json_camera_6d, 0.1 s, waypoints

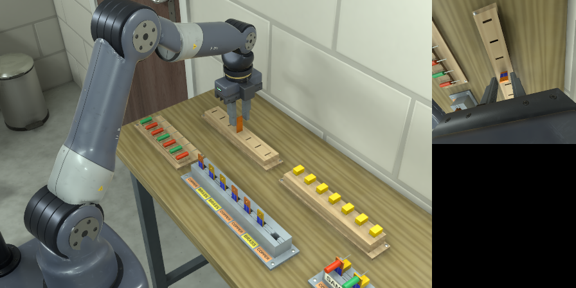R 59 -67 1291, 5 78 62, 82 -38 42, 30. Base. Camera 827, -4 -78 -62
{"arm": {"position": [0.059, -0.067, 1.291], "rotation": [-0.567, -0.489, 0.662, 0.822, -0.382, 0.421], "gripper": 0.030}, "base": [0.000, 0.000, 0.000]}

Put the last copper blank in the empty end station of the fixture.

{"arm": {"position": [0.059, -0.068, 1.291], "rotation": [-0.567, -0.494, 0.659, 0.822, -0.386, 0.418], "gripper": 0.000}, "base": [0.000, 0.000, 0.000]}
